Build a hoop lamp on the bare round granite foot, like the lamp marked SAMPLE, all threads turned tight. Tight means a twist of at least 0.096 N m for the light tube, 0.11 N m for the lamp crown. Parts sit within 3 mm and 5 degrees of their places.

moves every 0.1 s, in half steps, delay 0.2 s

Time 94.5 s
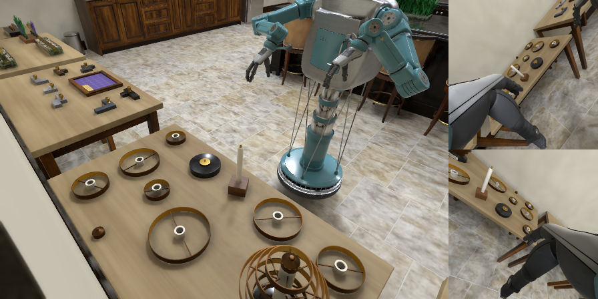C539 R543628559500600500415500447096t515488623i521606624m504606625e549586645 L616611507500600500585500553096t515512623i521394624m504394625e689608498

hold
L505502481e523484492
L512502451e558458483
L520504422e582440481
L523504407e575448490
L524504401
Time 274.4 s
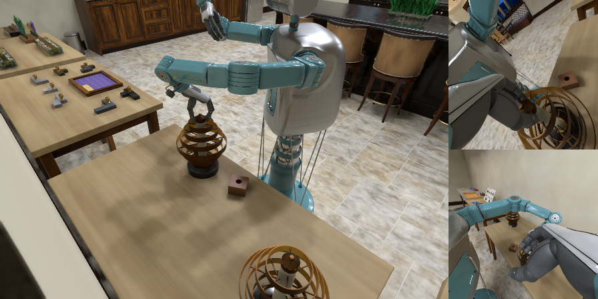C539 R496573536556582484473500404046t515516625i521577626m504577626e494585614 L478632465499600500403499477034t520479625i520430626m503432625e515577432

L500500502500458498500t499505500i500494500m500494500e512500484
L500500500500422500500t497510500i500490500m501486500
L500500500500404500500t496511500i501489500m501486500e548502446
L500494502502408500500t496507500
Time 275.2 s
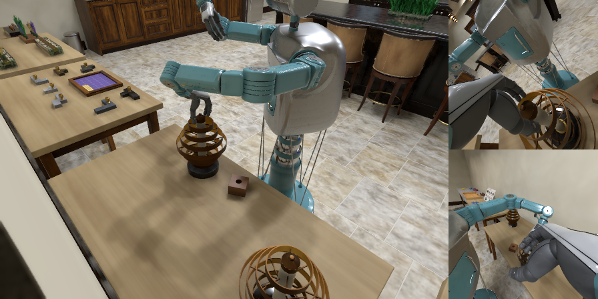C539 R496573535556582484473500404046t515516625i521577626m504577626e494585614 L479627465500600500443500418060t516491625i521416626m504416625e526576421

L536436510500466500500
L544442511500466500500
L547446515500466500500
L547448515502464500500
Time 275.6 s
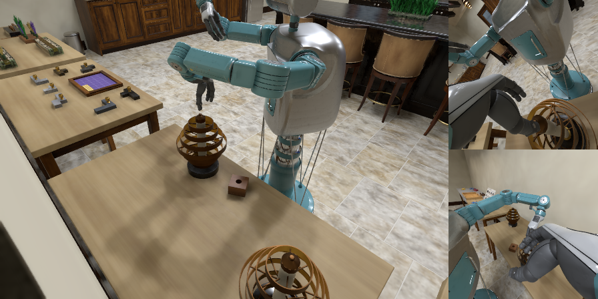C539 R496573535556582484473500404046t515516625i521577626m504577626e494585614 L484614467500600500461500408060t515491625i521416626m504416625e533571417

L549448514502464500500
L551450514502464498500e555486479
L551450516500466498500
L551452516500466500500
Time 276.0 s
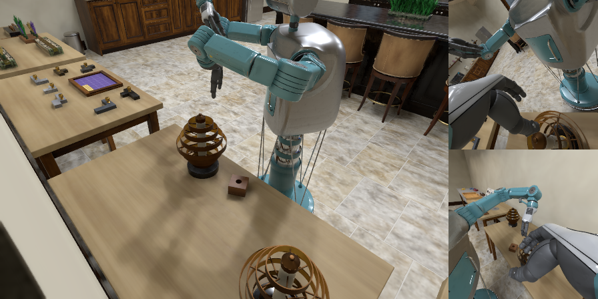C539 R496573536556581484473500404046t515516625i521577626m504577626e494585614 L495603470499600500486500401060t515491625i521416626m504416625e545569410

L551452516500464500500
L551452516502464498500
L551452516502466498500
L551452516500466500500
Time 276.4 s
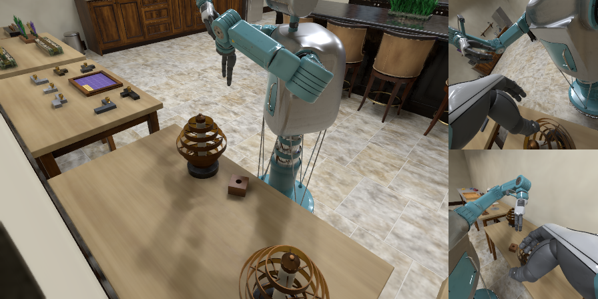C539 R496573536556581484473500404046t515516625i521577626m504577626e494585614 L507591474500600500515500401060t515491625i521416626m504416625e558568406

L551454516500466500500
L545458513502470498500e518498497
L528474508502480498500e506504497
Le502500500
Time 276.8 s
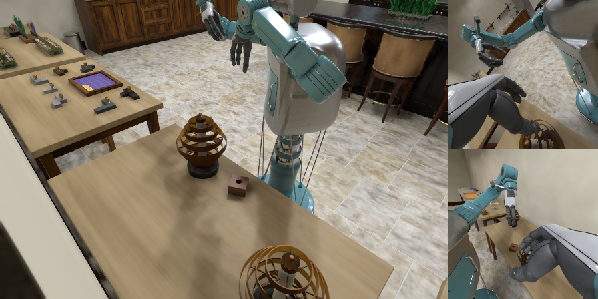C539 R496573536556581484473500404046t515516625i521577626m504577626e494585614 L517582477499600500536500407060t515491625i521416626m504416625e563567405

hold
hold
hold
hold
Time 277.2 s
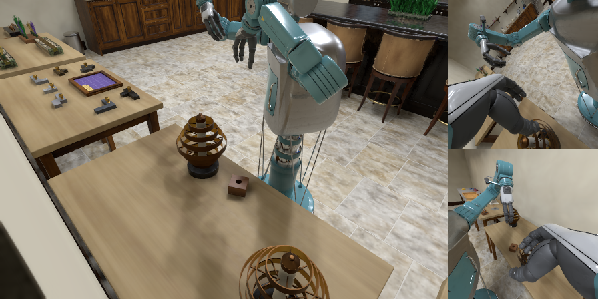C539 R496573536556582484473500404046t515516625i521577626m504577626e494585614 L519580477500600500542500409060t515491625i521416626m504416625e564567405

hold
hold
hold
hold
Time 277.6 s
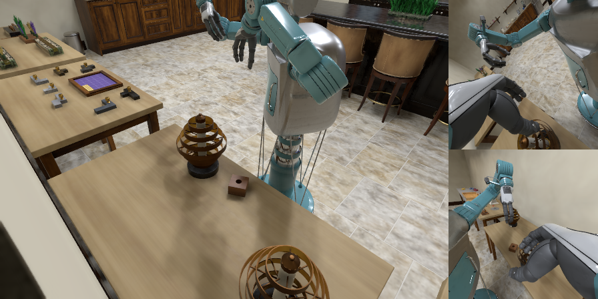C539 R496573536556582484473500404046t515516625i521577626m504577626e494585614 L519580477500600500541500409060t515491625i521416626m504416625e564567405

hold
hold
hold
hold
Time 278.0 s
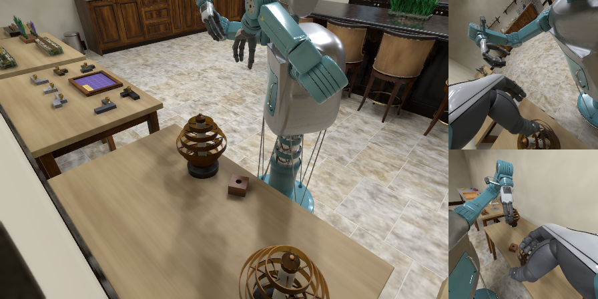C539 R496573536556582484473500404046t515516625i521577626m504577626e494585614 L519580477500600500541500409060t515491625i521416626m504416625e564567405

done
